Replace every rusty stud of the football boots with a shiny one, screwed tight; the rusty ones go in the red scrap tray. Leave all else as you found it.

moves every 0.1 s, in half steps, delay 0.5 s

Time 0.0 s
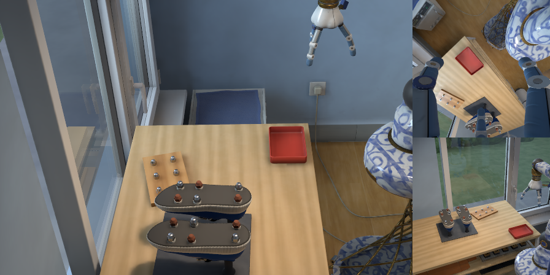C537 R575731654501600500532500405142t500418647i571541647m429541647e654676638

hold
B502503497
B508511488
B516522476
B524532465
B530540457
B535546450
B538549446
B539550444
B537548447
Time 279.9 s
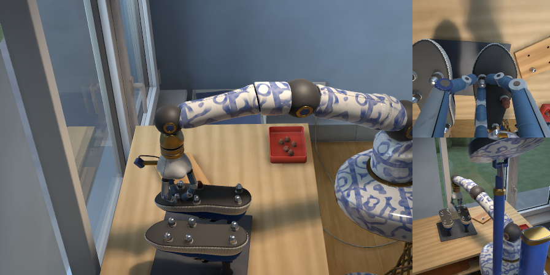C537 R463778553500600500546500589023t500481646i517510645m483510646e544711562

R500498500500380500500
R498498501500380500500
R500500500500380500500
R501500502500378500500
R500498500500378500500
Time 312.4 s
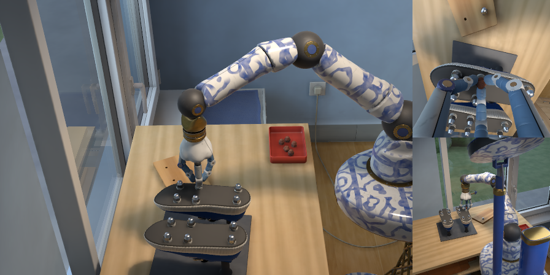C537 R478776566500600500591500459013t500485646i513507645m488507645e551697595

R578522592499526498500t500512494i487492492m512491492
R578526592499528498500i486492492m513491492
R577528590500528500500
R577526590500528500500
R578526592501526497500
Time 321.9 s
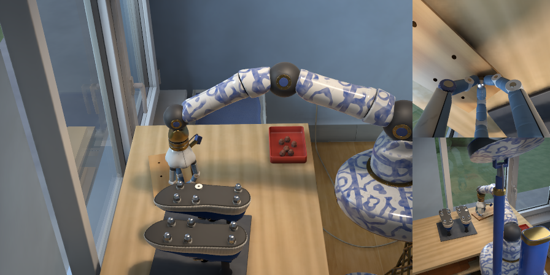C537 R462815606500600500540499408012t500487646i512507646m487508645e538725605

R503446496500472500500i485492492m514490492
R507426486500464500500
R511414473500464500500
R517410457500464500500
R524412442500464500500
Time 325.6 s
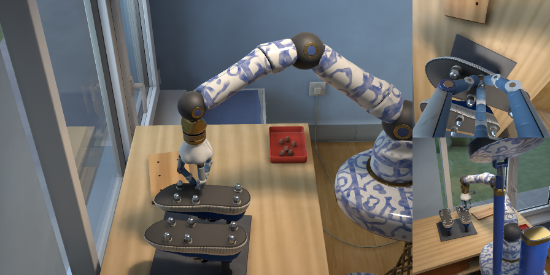C537 R477778566500600500598500479012t500486646i511507646m487507645e550697594

R500502500500616500500
R500502500500614500500
R500500500500614500500
R500500500500614500500
R500502500500614500500
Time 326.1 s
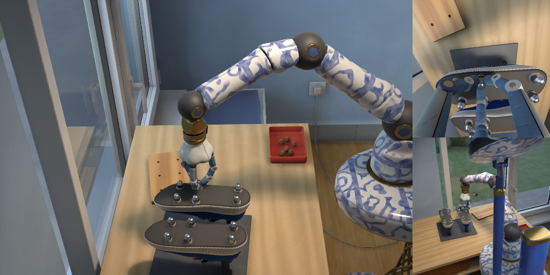C537 R477778566500600500557500418012t500486646i512507646m487508645e551695590

R500502500500614500500
R500500500500614500500
R500500500500614500500
R500502500500614500500
R498502501498612501500
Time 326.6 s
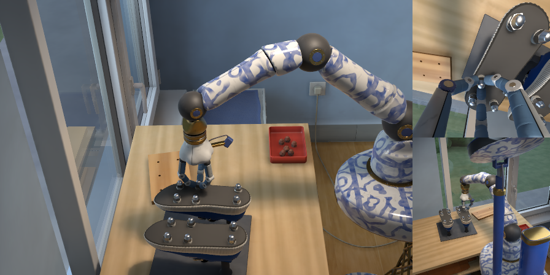C537 R477778565500600500466500406012t500486646i512507646m487508645e553693585

R498500501498612501500
R501500502499614498500
R501502502499614498500
R501502502500614500500
R501502502500614500500
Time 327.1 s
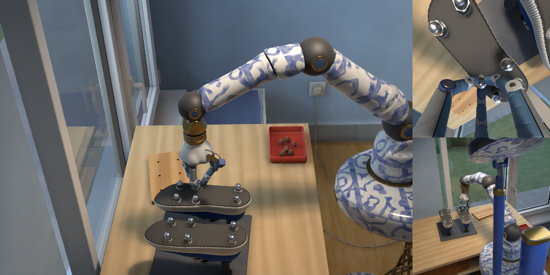C537 R477778565500600500400500493012t500486646i512507646m487508645e554692577

R501502502500614500500
R501500502500614500500
R501498502502614499500
R501498502502612499500
R502498499500612500500m513491492
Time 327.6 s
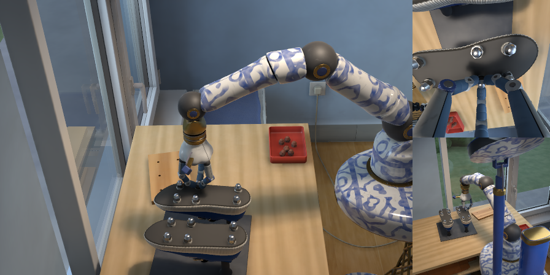C537 R477778565500600500436500577012t500486646i512507646m488508645e555692572

R503496501500614500500
R503496501500606500500
R502496499500568500500
hold
hold
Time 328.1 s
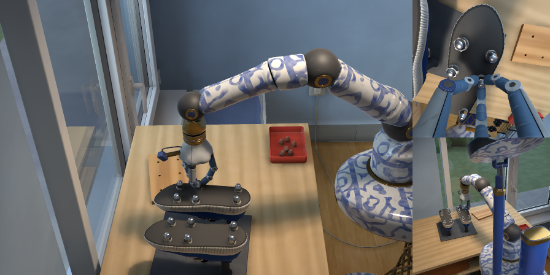C537 R477778565500600500535500594012t500486646i512507646m487508645e555693566

hold
Rt500507497i492496496m507496497
R502498499500500500500t500499500i499500500m501500500
Ri501500500m499500500
R502498499500492500500t500499500i501501500m499501500
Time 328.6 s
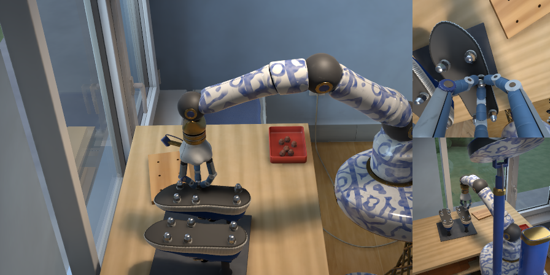C537 R477778566500600500583500556012t500486646i512507646m487507645e555694561

R500500500500450500500t500498499i501501499m498501499
R501500502500406500500t500498499i501501499m497501499
R501500502500386500500t500493500i506503499m495503500
R500500500500382500500i506503500m495503501
R500500500500380500500
R500498500500382500500i502501500
R500496500500382500500
R500494500500382500500
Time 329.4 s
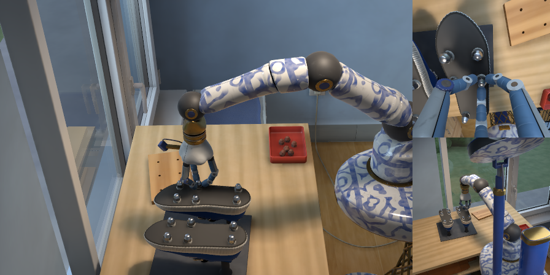C537 R477778565500600500559500581018t500483646i515509647m485509645e555693563

R501496502500382500500
R501500502500382500500
R500500500500382500500
R500500500500382500500
R500500500500382500500
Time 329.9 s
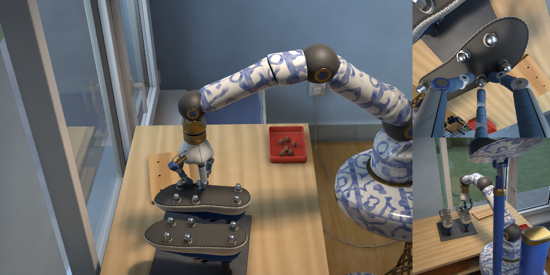C537 R477778565500600500455500589030t500477646i520512646m480511646e555692570

R500500500500380500500
R500500500500380500500
R500500500500382500500
R500500500500384500500
R501498502500382500500
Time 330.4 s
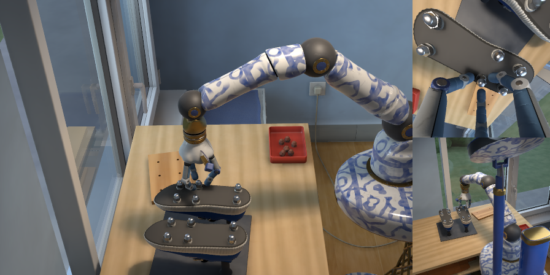C537 R477777566500600500400500501030t500477646i520512646m480512646e554692576

R501500502500382500500
R500502500500382500500
R500504500501382502500
R500506500501382502500t500502500i498499500m501499500
R500504500500382500500t500505500i494496500m503498500
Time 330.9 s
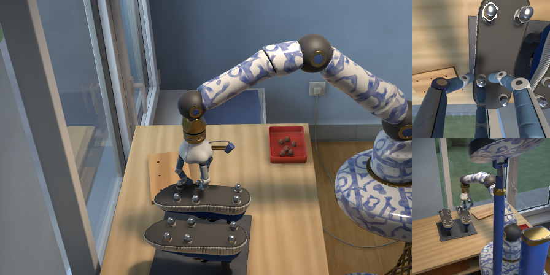C537 R477778565500600500464500407030t500477646i520512646m480512646e553693584

R500502500500388500500i495497500
R500502500500432500500t500505500m503498500
R503500501500476500500t500505500i496498500m503498500
R500500500500496500500m503498500
R500500500m503498500
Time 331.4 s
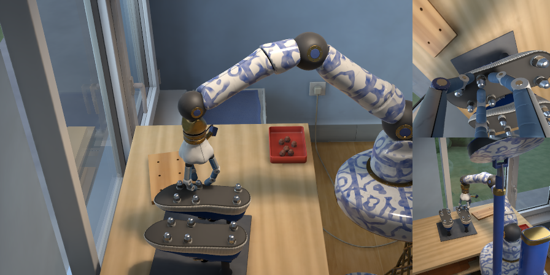C537 R477778566500600500558500418030t500477646i520511646m480511646e552695589

R500500500500508500500t500502499i498499499m502499499
R502500499500550500500t500506497i492496496m507496496
R502500499500594500500t500511494i487493492m512493493
R500498500500614500500t500512494i485492491m514491492
R500498500500618500500t500513494i485492491m514491492
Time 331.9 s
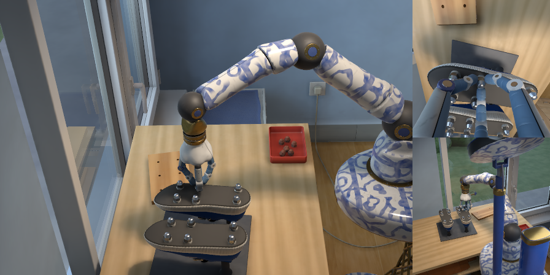C537 R477779566500600500591500459017t500484647i514508646m485509646e551696592

R500498500500618500500t500512494
R500498500500620500500
R500498500500620500500
R500498500500618500500
R500498500500618500500
